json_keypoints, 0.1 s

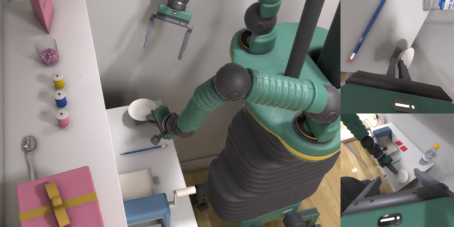R 397 -235 292, 48 46 -75, 83 -50 22, 110. L 476 -153 48, 21 -73 -65, 20 -62 76, 11. Camera 747 799 1350, -21 -58 -79, -94 34 0
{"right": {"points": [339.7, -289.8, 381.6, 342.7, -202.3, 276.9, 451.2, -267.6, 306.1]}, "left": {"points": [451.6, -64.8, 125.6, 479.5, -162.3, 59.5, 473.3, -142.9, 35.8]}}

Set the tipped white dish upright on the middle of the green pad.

{"right": {"points": [339.7, -289.0, 381.7, 342.8, -201.6, 277.0, 451.3, -266.9, 306.3]}, "left": {"points": [450.9, -66.7, 108.3, 477.4, -161.9, 39.5, 473.6, -149.8, 24.1]}}
